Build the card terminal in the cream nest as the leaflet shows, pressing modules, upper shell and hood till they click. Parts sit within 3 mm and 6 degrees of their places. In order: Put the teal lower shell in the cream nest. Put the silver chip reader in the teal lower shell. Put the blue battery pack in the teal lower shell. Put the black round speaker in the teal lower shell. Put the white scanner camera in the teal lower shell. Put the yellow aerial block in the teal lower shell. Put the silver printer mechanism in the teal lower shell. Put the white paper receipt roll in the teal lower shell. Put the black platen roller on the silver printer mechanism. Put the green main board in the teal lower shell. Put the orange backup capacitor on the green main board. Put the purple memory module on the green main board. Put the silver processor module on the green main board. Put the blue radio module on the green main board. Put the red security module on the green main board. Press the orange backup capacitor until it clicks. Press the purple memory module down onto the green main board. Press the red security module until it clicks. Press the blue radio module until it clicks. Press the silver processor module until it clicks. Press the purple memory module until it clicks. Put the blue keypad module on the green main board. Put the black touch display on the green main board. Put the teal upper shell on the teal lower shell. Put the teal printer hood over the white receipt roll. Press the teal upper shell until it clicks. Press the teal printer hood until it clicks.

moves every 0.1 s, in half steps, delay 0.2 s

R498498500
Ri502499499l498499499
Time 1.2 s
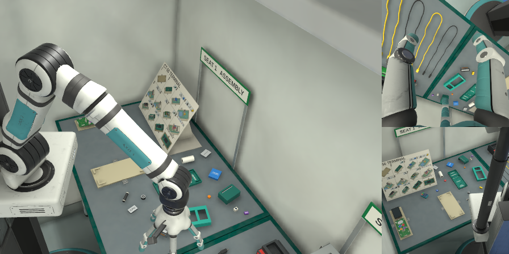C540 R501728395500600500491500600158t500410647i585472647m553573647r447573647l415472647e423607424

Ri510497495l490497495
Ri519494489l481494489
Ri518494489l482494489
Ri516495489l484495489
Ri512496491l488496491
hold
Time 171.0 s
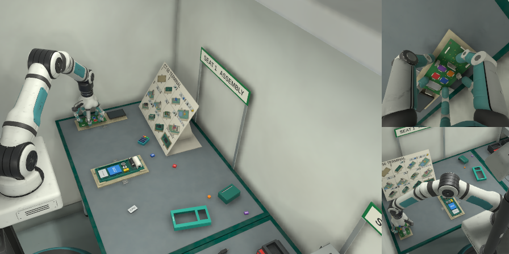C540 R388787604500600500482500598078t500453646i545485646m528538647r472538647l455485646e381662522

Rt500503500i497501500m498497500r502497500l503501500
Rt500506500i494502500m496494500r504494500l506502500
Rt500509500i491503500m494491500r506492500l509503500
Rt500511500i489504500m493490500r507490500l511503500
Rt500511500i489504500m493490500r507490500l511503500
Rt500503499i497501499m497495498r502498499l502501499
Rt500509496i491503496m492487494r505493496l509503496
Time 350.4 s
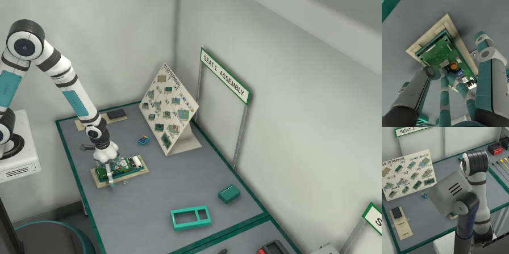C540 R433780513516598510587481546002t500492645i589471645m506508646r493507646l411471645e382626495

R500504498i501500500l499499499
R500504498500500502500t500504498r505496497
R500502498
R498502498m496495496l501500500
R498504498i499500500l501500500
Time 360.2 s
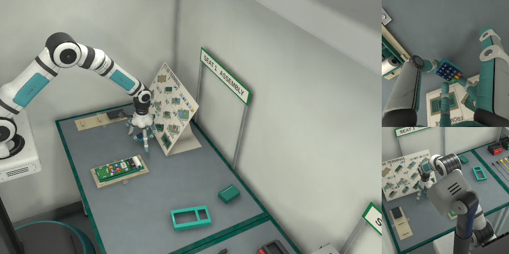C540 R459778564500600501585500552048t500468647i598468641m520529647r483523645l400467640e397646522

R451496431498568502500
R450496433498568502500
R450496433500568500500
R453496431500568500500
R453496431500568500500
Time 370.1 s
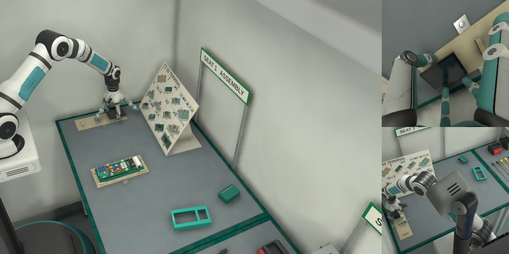C540 R418788619500600500453500588079t500452647i613464629m528539647r472538647l387463629e379659551

hold
Rt500502500m499498500r501498500
Rt500506500m497495500r503496500
Rt500509500m495493500r505493500
Rt500511500m494491500r506491500
Rt500506500m497495500r503496500
Rt500502500m499499500r501499500
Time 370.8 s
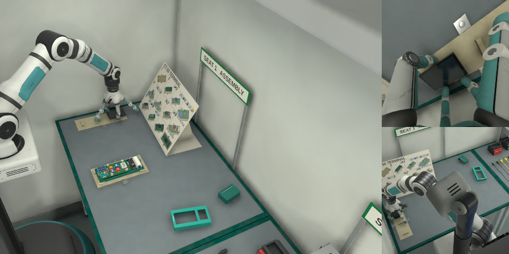C540 R418788619500600500453500588070t500458647i613464629m526535647r475535647l387463629e379659552

Rt500505498i499500501m498497499r502497499l502501502
Ri497501503l505502505
Rt500506498i496501504m497496498r503495498l506502505
Ri496501504
hold
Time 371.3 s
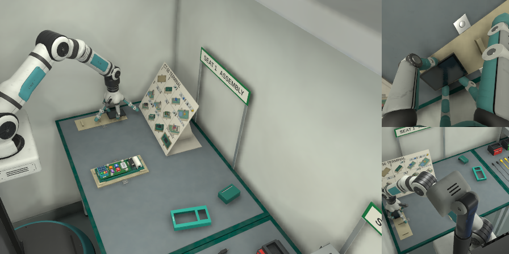C540 R418788619500600500453500588062t500462647i611464631m523532647r477532647l390464632e379659552

Ri498501502r502496499l504501503
hold
Rm499496499l504501503
hold
hold
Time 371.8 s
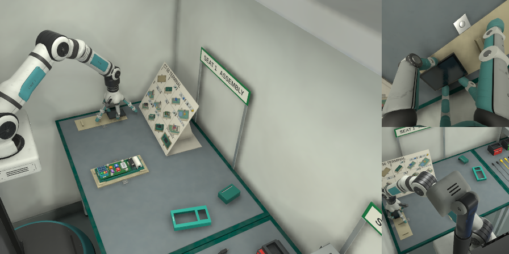C540 R418788619500600500453500588062t500462647i607466635m522532647r477532647l397466637e379659552

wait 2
R500494498
R501484496
R501474492
R504466468
R508460441m499496499r501495499
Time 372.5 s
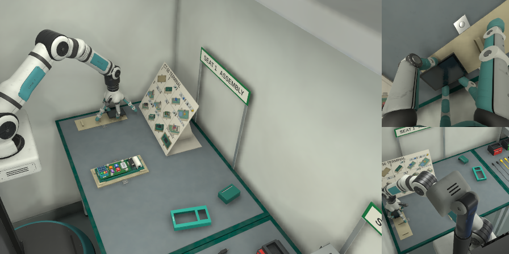C540 R418786619501600500453500588062t500462647i607466635m523532647r477532647l398467638e379658551

R513466415
R518478397
R518488391
R519492389
R519492389
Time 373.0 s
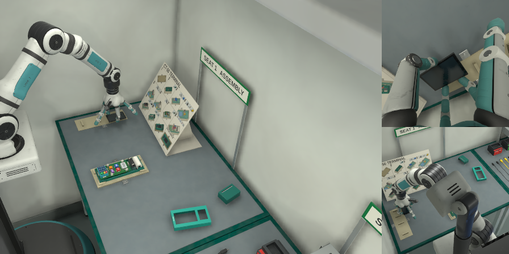C540 R422779599501600501453500588062t500462647i607466635m523532647r477532647l398467638e379646540

R519492389
R518494391
R518494391
R517492389
R517492389
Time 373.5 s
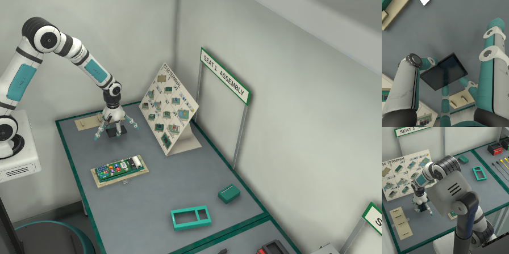C540 R427778569500600501453500588062t500462647i607466635m523532647r477532647l398467638e381636526

R518492391m500496500r501495499
R518494391
R518496391
R518498395
R516500409
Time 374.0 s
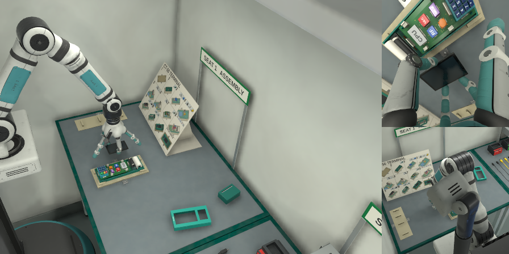C540 R433776539500600501453499588062t500462647i607466635m523532647r477532647l398467638e383630511

R512504425
R508510451
R504512472
R500508488
hold
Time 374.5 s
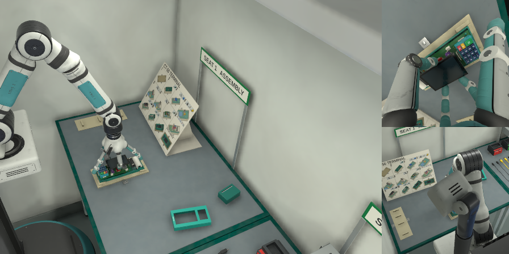C540 R437778520500600501453500588062t500462647i607466635m523532647r477532647l398467638e385629501

hold
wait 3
R500500500
hold
hold
hold
